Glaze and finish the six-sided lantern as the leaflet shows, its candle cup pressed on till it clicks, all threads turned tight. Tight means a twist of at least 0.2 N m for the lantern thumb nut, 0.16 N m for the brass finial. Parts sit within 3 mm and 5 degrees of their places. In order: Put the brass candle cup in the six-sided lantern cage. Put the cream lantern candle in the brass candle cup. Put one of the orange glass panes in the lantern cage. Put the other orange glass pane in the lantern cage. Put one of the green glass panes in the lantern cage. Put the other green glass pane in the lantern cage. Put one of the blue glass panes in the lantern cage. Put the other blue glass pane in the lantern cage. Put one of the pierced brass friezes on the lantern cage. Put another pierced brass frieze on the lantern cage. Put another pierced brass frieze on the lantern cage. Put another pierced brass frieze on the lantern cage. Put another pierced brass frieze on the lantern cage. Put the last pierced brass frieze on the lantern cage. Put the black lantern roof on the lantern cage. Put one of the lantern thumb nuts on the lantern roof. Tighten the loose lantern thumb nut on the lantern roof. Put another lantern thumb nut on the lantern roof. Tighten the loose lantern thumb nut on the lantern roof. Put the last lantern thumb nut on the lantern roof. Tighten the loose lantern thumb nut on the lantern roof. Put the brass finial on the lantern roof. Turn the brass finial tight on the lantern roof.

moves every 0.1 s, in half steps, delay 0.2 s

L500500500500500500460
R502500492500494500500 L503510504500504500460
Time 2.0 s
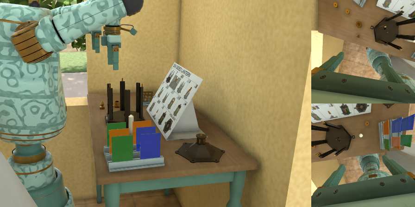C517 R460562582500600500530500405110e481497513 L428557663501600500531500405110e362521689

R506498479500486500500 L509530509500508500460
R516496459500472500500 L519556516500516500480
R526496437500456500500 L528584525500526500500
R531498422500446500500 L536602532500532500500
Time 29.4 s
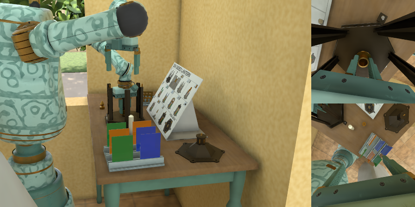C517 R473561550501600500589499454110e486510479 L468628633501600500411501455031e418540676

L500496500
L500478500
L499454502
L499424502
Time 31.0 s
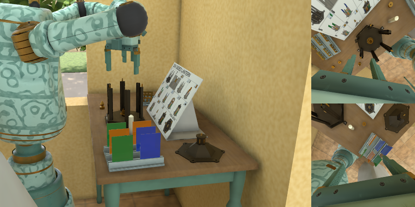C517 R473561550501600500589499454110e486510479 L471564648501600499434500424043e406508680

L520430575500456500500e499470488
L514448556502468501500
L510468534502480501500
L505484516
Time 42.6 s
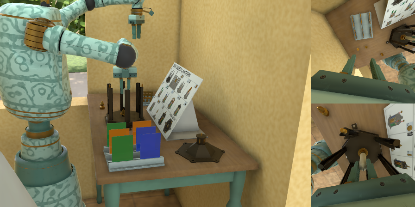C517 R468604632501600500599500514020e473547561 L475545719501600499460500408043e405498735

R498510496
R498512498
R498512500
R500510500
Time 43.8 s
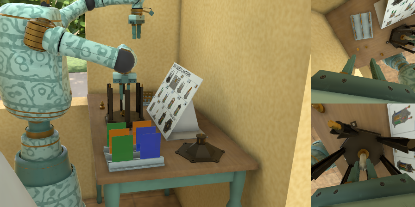C517 R467612632500600499599500514020e472552560 L475545719501600499460500408043e405498735

R500498500500500500500
hold
R498500500
hold
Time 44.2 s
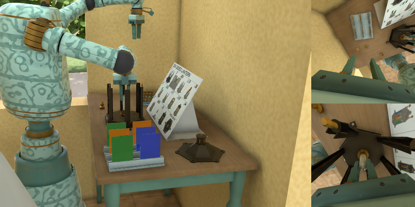C517 R467613632501600500599499513020e471553560 L475545719501600499460500408043e405498735

hold
hold
R500500500500500500514
hold
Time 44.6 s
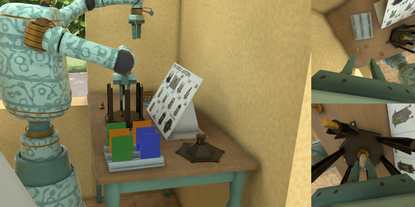C517 R467613632501600500599499513020e471553560 L475545719501600499460500408043e405498735

R498498500
R498486500
R498468500
R500440498
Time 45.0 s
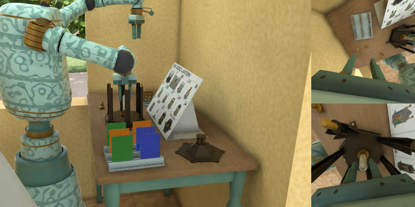C517 R467613632501600500599499513034e471553560 L475545719501600499460500408043e405498735

R500410498
R500388496500504502500
R499380492500510502490
R501406462498524500500
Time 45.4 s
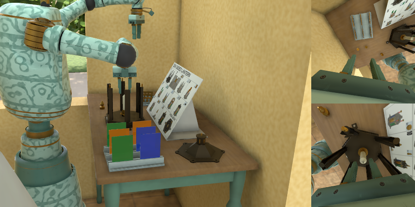C517 R467601632501600500599499513034e473544560 L475545719501600499460500408043e405498735

R503452420498542500500e501454424
R505494389500550502500
R506516377500550502500
R506526377498546502500
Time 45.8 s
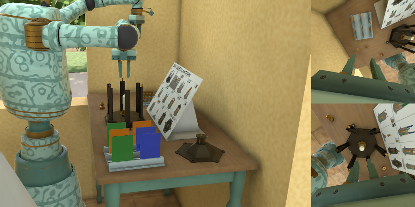C517 R468582624501600500600499496024e475529552 L475545720501600499460500408043e405498735

R504528377498544502500
R504528377498544500500
R506528377498544500500
R506528377498546500500
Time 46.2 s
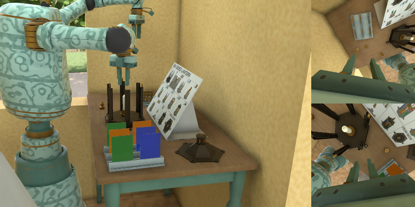C517 R469587598500600501593500463024e469529526 L475545719501600499460500408043e405498735

R506530377500546502500
R504530377500544502500
R504528379498544500500
R506528379498546500500
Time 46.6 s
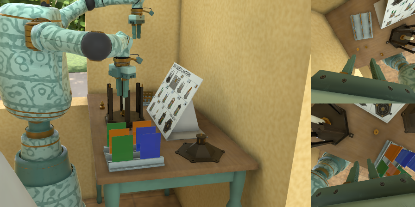C517 R470593573500600501576500435024e455532502 L475545719501600499460500408043e405498735

R506528379498544500500
R506528383498542500500
R507526389500540500500
R504520412500534498500
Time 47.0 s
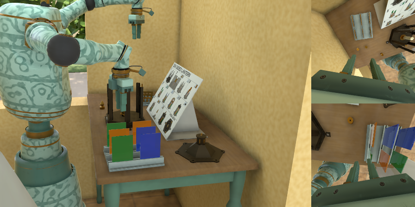C517 R471599547500600500551500414024e434532486 L475545719501600499460500408043e405498735

R502514438498524498500
R502506466498512500500
R501502486
hold
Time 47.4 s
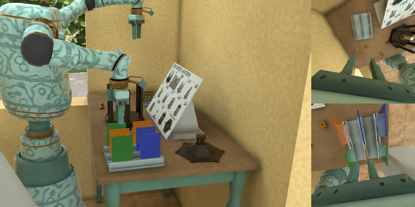C517 R472604528501600500528500404024e420531480 L475545719501600499460500408043e405498735

hold
R498502500
R498514498
R498530496
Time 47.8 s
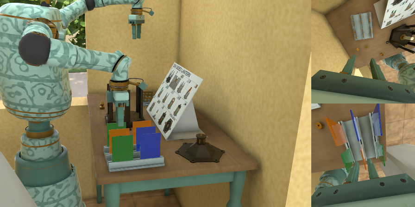C517 R472604526500600500527500404024e420531480 L475545719501600499460500408043e405498735

R498540498
R498542500
R500528500
R498516500
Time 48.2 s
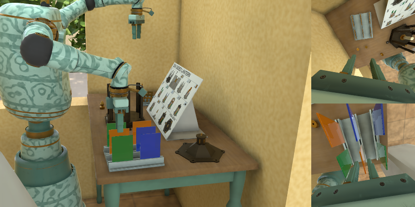C517 R472611526500600500527500404024e421532480 L475545719501600499460500408043e405498735

hold
hold
hold
R500498500500500500476
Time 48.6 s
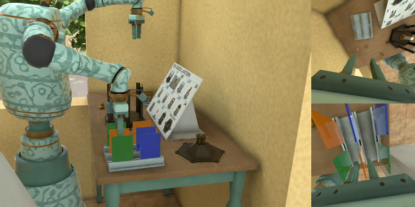C517 R471614526500600499527500404024e422533481 L475545719501600499460500408043e405498735

hold
hold
R500500500
hold
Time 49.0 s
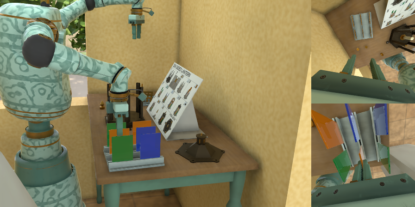C517 R472614526500600499527499404003e422533481 L475545719501600499460500408043e405498735

hold
hold
hold
R500500498
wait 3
R498482500
R498458500
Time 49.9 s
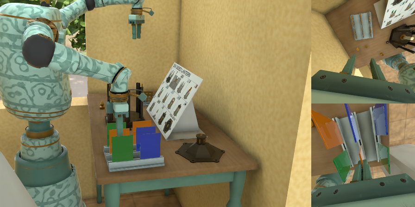C517 R472614525500600500527500404003e422533481 L475545719501600499460500408043e405498735

R498426502500488500500
R499400508502476500500
R493386520502464500500
R490386537502458500500
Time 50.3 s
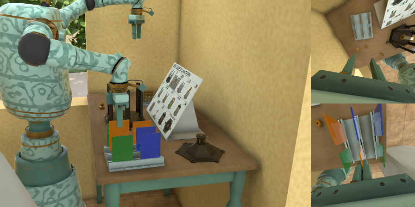C517 R471603526500600500532500405003e419531480 L475545719501600499460500408043e405498735

R486396557502454502500
R481408577502450502500
R476428596502450500500
R473444608504454500500e585486536
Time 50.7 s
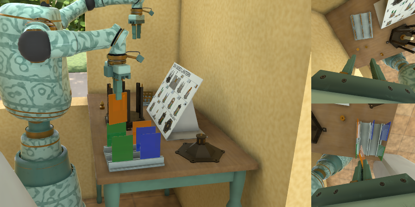C517 R469580535500600502559502419003e420529480 L475545719501600499460500408043e405498735

R472460616504458500500
R472470620504460500500
R470476620504460500500
R470476620504460500500
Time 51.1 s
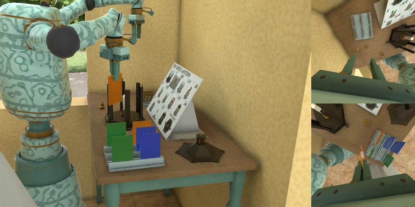C517 R464569558500600504582502442003e437526488 L475545719501600499460500408043e405498735

R470478620504460500500
R470478622504460500500
R470476624504462498500
R468478622504462498500
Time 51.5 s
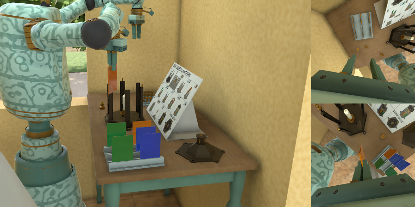C517 R459565583499600506595503468003e457522506 L475545719501600499460500408043e405498735

R468482622506460498500
R470488620506458498500e537500628
R472504614506454498500e528522622
R475522600506456498500e517538607
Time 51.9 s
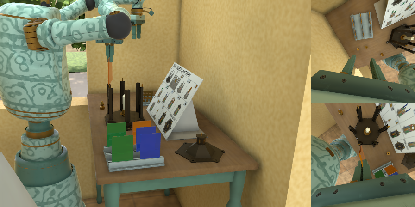C517 R453561608499600507600501496003e471517532 L475545719501600499460500408043e405498735

R484534561504472498500e510544561
R492536523504488500500
R496524502502496500500
hold
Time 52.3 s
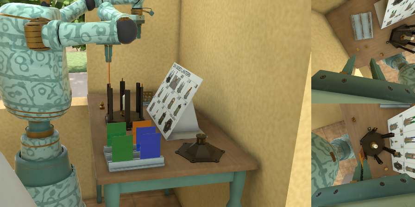C517 R449566625498600509598500521003e475523553 L475545720501600499460500408043e405498735

hold
hold
R500500500
R500504502
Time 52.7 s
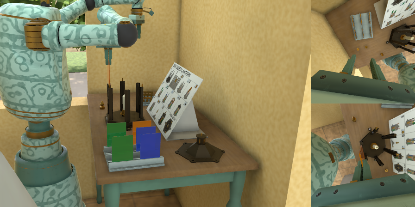C517 R449568625498600509598500522003e475526554 L475545719501600499460500408043e405498735

R500508504
R500510504
R500508502502500502500
R500508496
